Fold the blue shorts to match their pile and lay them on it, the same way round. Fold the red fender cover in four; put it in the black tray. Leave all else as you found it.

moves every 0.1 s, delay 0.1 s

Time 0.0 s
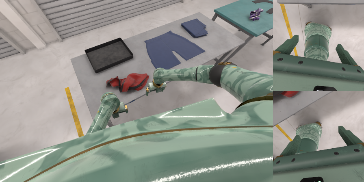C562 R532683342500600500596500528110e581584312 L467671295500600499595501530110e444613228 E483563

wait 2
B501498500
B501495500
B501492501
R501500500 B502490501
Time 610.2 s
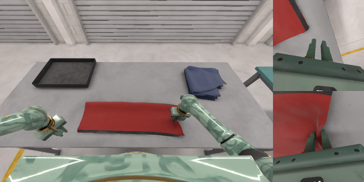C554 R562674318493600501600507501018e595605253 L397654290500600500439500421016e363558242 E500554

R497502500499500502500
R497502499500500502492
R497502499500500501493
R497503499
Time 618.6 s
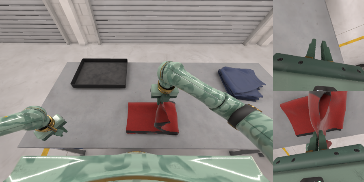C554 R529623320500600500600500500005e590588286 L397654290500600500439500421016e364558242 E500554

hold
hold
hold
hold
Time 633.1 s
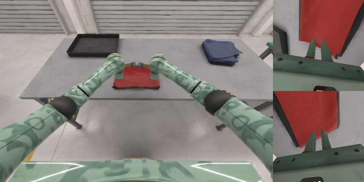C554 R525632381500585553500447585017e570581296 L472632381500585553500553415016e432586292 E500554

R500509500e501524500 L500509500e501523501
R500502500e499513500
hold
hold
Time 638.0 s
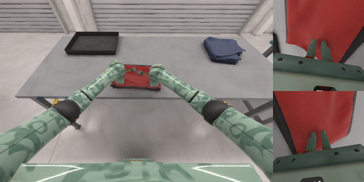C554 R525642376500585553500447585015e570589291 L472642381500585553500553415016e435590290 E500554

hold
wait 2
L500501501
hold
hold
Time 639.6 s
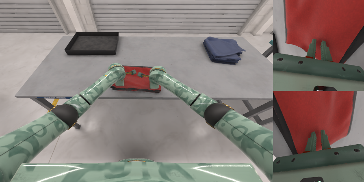C554 R525642372500584554500446584015e572591289 L472643376500584554500554416014e433593288 E500554

R500509487 L499508486
R501510487 L499509486
R501511488 L499510485
R501511487 L499511485
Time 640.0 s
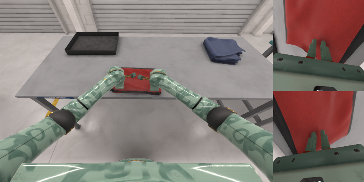C554 R525642368500584554500446584014e574593287 L472643371500584554500554416013e430596284 E500554

R501512486 L499511485
R501512487 L499512485
R501513487 L499513485
R501513486 L499513484
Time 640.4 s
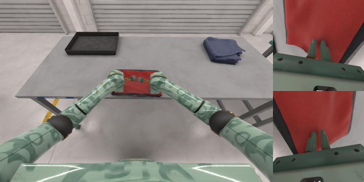C554 R524642363500584555500445584013e576595284 L472643366500584555501555416012e428599281 E500554

R501513486 L499513483
R501514486 L499514484
R501514486 L499514484
R501514486 L499514483
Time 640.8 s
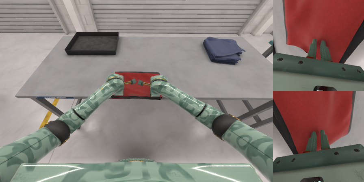C554 R524642358500583555500445583013e578597281 L472643360500583555500555417012e426602277 E500554

R501514488 L499515486
L499514492
hold
hold
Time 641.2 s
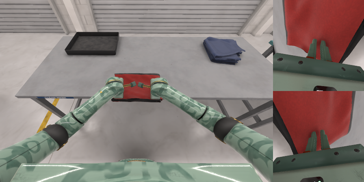C554 R524642355500583555500445583013e580598279 L472643357500583555500555417012e424603274 E500554

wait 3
R501512498 L499512497
R501510497 L499510497
R501510495 L499510496
R501509494 L499510494
R501509492 L498509492
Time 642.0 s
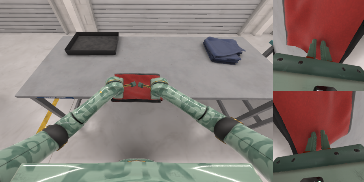C554 R524642354500584555500445584014e580598279 L472643356500584555500555416013e424604273 E500554

R501509492 L499509492
R501509493 L499509492
R501509493 L499509493
L499509495
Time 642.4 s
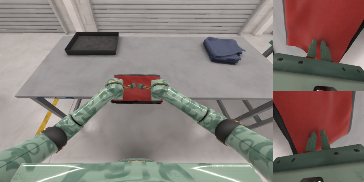C554 R525642352500584554500446584014e581599277 L472643353500584554500554416013e423604271 E500554

hold
hold
hold
hold
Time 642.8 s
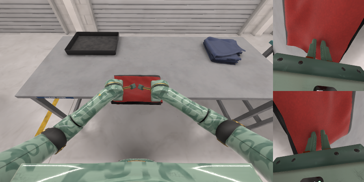C554 R525642351500584554500446584014e581599277 L472643352500584554500554416013e423605271 E500554

hold
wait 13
R500500499 L499500498
R501490499499500500500 L499489498499500501500
R501479500501500500500 L499478498501500500500
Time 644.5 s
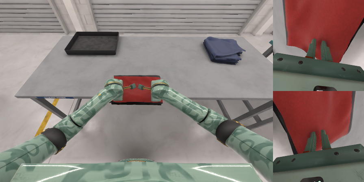C554 R525641350500585553500447585016e581599276 L472642351500585553500553415016e423605270 E500554

R501472498502500500534 L499470495503500500534
R501473491506500500500 L499473487506500500500
R501478483510500500540 L499478481510500500540
R500483472512500499539 L499483472511500500540
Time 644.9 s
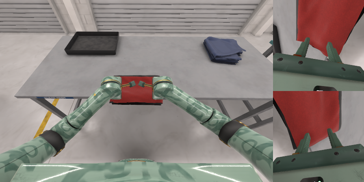C554 R525630348500581559500441581064e583599276 L472630347500581559500559419063e422605268 E500554

R499486465513500500500 L500487466512500500500
R500493464513500500500 L500494465513500500500
R500501466512500500500 L500501467513500500500
R500509467512501500500e513505474 L499508467513499500500
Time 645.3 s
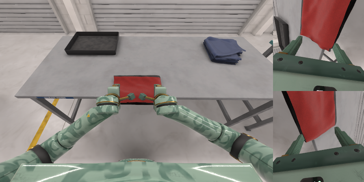C554 R525625334500568573499427568090e589603265 L472626333500568573500573432090e416609256 E500554

R500514468513501500500e512503475 L500514468513499500500
R499518474513500500500e510503479 L500518474512500500500
R500521481512500500500 L500521482512500500500
R500523489511500500500 L500523489511500500500
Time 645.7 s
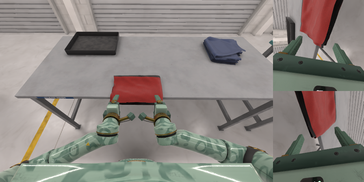C554 R525632321500553585500415553090e594604255 L471632321499553585500585447090e408609244 E500554

R500523493509500500500 L500523494509501500500
R500520496507499500500 L500521496507501500500e497499499
R500516498505499500500 L500516498505500500500
R500509500 L500508500
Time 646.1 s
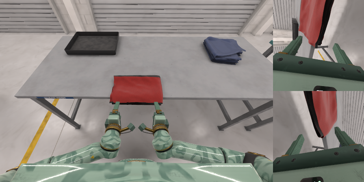C554 R525641319499541591500409541090e594605251 L472641318500541591499591459090e406609240 E500554

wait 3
L500500500
hold
L499501500
hold
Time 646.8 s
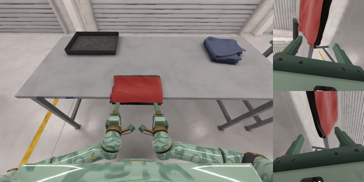C554 R525643319499541591500409541090e594606250 L472643318500541591500591459090e406609240 E500554

hold
hold
R500503504501501500510 L501503504501500500510
R500507510502501500500 L501507510502500500500
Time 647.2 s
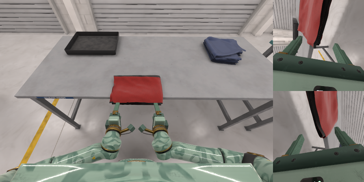C554 R525643319500541591500409541092e594606251 L471643319500540591500591460090e406609240 E500554

R500510515503500500500 L501509515503500500500
R500510518503500500500 L501509518503500499500
R500507521503500500500 L501507521502500499500
R500505523502500500500e494497515 L500505522502500500500
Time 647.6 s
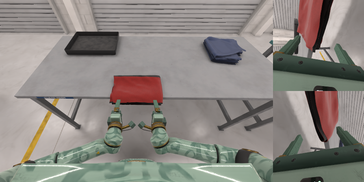C554 R525647326500536593500407536100e591606253 L472647326500537593500593463100e409609244 E500554

R500503523501500500500e494496516 L500503523
R500502523501500500500e494497515 L500501524501501500500
R500501523501500500500 L500500524501501500500
R500500524 L500500523
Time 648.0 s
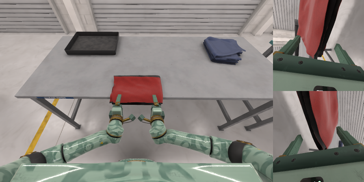C554 R525648336501534594500406534100e589605260 L472648336500534594500594466100e411609250 E500554

R500499522 L500500521
R500499519 L500500519
R500499514 L501499514e503497513
R500500509 L501499510
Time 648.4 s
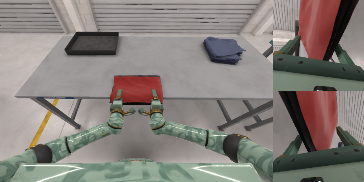C554 R525648346501534594500406534100e586604265 L472648345500534594500594466100e414608256 E500554

R500500505 L500500505
hold
hold
hold
hold
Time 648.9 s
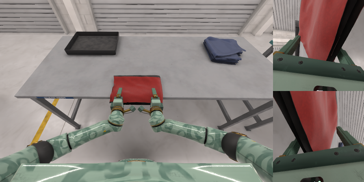C554 R525648348501534594500406534100e585604266 L472648347500534594500594466100e414607259 E500554

R500501503500499500510 L499501503500500500510
R500503507 L499503507
R500503509 L499503509500499500500
R500501507500500500490 L500501508500499500490
R500497501 L500497501500500500500
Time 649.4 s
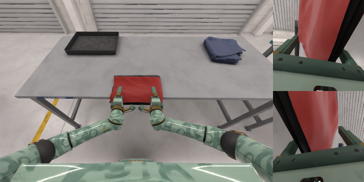C554 R525649350500534594500406534110e585603268 L471649350500534594500594466110e415607260 E500554

R500495494500500500490 L500494494500500500490
R501494490 L500493490500500500500
R500493489500500500488e506499497 L500493489500500500488
R500493489 L499494489
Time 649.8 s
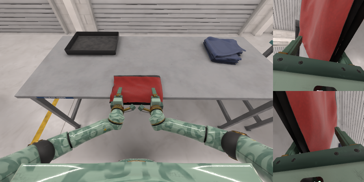C554 R525647349500534594500406534090e586603267 L472647349499534594500594466090e414607259 E500554

R500493490500500500487 L499494490500500500487
R500494491 L500493491
R500494493500500500485 L501494493500500500485
R500494495 L500495495
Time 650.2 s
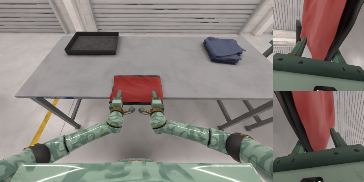C554 R525645344500534594500406534065e588603265 L471645344500534594500594466065e412608256 E500554

R500495497500500500488 L500495497501500500487
R500496497 L500496497
L500497497500500500500
R500499499
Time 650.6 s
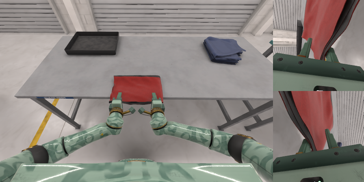C554 R525643343499534594500406534038e589603264 L472643343500534594500594466037e411608255 E500554

R500499499
hold
L500499500
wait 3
L500499499
hold
hold
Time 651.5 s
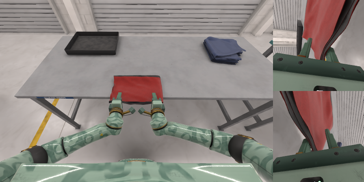C554 R525642342499534594500406534038e589603264 L471642342500534594500594466037e411608255 E500554

hold
R500499500500500500490 L500499500500500500491
R500499500500501500476 L500500500500500500476
R500500499
L501501499
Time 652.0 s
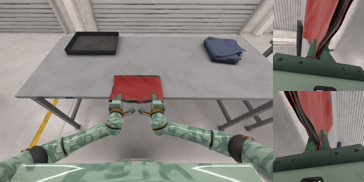C554 R525642342500534594500406534015e589603264 L471642342500534594500594466013e411608255 E500554

R500500499
L500500499
R500500499501500500486 L499500499500500500486
hold
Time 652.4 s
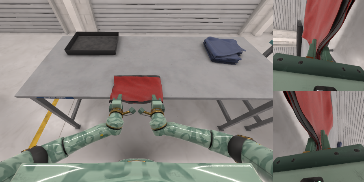C554 R525643342500534594500406534005e589603264 L472643342500534594500594466005e411608255 E500554

hold
hold
hold
hold
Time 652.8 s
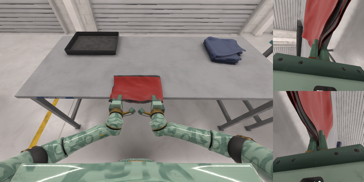C554 R525643342500534594500406534005e589603263 L471643342500534594500594466005e411608255 E500554

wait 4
R500492500 L500492500
R500484501 L500484501
R500477503499499500500 L500477503e495496506
R499472505 L501472504
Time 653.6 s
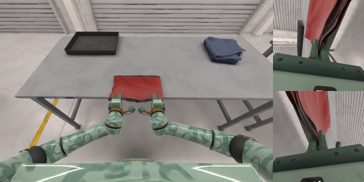C554 R525638342500534594500406534005e590603264 L471638342500534594500594466005e411608255 E500554

R500470507e504493509 L501470506
R500471507e503493509 L500470507
R500471508e502494509 L499470508
R500471510e501494509 L499471509
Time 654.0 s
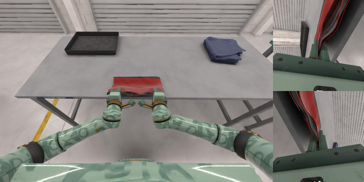C554 R525626345499535594500406535005e592600267 L472626345500534594500594466005e409606258 E500554

R500471512e500494510 L500471511
R500471512e499494511 L501471512
R500472513e498493512 L500472513
R500472514e498493513 L500472514
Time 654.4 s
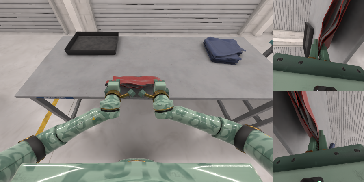C554 R525613350499535594500406535005e592598271 L472613350500534594500594466005e410604263 E500554

R500472514e497492513 L500472514
R500473514e497492513 L500473514
R500473515 L500473515
R500474515 L500474515
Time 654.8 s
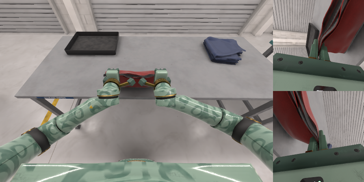C554 R525601357499535594500406535005e591594277 L472601357500534594500594466005e412602269 E500554

R500474516 L501474516500501500500
R500475517 L500474517
R500475518 L500474517
R500475518 L500475517
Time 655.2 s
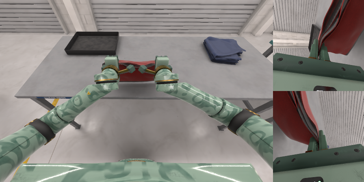C554 R525590365500535594500406535005e589590283 L472590364500535594500594465005e414598276 E500554

R500477517 L500478517
R500480515e497487514 L500480515e504487516
R500485512 L500484512
R500489508 L500489508
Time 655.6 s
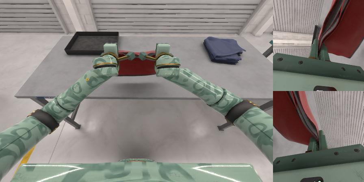C554 R525581372500534594500406534005e586585289 L472581371500534594500594466005e417593283 E500554

R500494504 L500494504
hold
hold
L500499499
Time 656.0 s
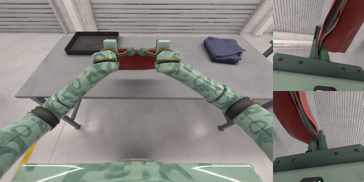C554 R525579374499535594500406535005e586583291 L472579373500534594500594466005e418591285 E500554

R500499499
hold
hold
R500499499
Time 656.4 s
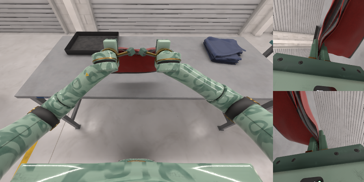C554 R525579374499534594500406534005e586583291 L472579373500534594500594466005e418591285 E500554

hold
R500499499
hold
hold
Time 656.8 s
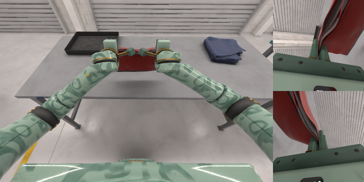C554 R525579373499534594500406534005e586583291 L472579373500534594500594466005e418591285 E500554

hold
hold
hold
hold
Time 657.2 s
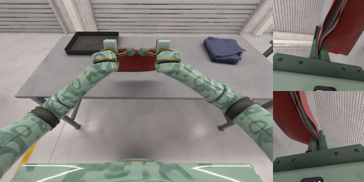C554 R525579373499534594500406534005e586583291 L472579373500534594500594466005e418591285 E500554

hold
hold
B502502500
B503504500
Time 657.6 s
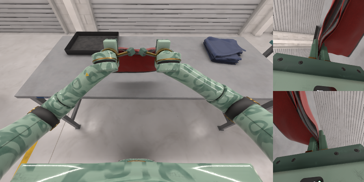C554 R525579373499534594500406534005e586583291 L472579373500534594500594466005e418591285 E500554

R499499500500500499500 B505506500
B507508500
B509510500
B511512500
